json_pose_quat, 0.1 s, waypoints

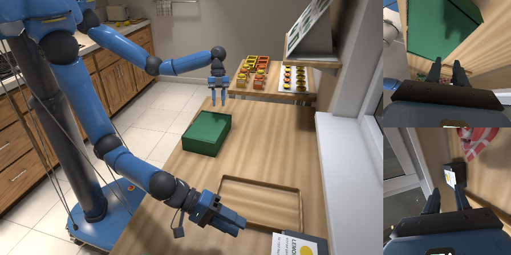R 539 -699 146, 81 -45 -38, -33 18 -93, 36. L 635 -94 177, -10 -49 -86, 98 -20 0, 30. Base. Camera 399 -1069 728, 9 82 -56, 99 -15 -6
{"right": {"position": [0.539, -0.699, 0.146], "rotation": [0.281, -0.420, 0.716, -0.482], "gripper": 0.036}, "left": {"position": [0.635, -0.094, 0.177], "rotation": [0.164, 0.748, 0.610, -0.203], "gripper": 0.030}, "base": [0.000, 0.000, 0.000]}

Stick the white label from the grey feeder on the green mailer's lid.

{"right": {"position": [0.538, -0.699, 0.112], "rotation": [0.282, -0.420, 0.715, -0.483]}, "left": {"position": [0.634, -0.094, 0.144]}}
